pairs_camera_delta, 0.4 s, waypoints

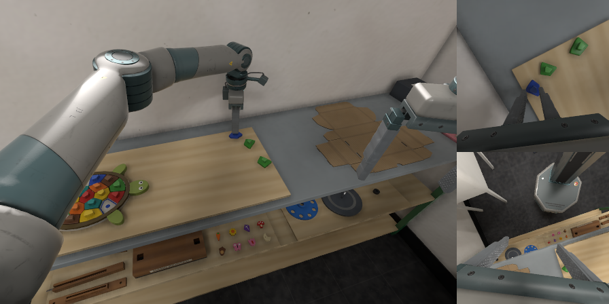R 314 45 392, 0 71 71, -98 -14 14, 128. L 27 -96 828, 0 71 71, -4 71 -71, 33. Base. Camera 572, 0 -71 -71

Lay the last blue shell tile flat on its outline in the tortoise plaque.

R: position x=+0 y=+0 z=+0 | L: position x=+0 y=+14 z=+14 | base forward=+0 left=+0 turn_left=+0.0
